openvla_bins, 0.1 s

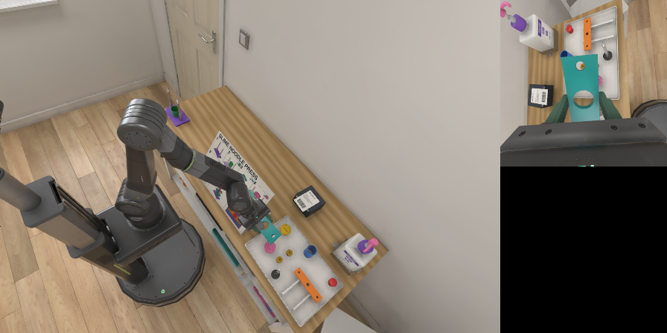R 56 234 958, 42 58 70, -75 66 -9, 55. Base. Camera 1928, 11 -55 -83

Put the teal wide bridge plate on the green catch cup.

114 109 135 133 127 128 104 128 128 128
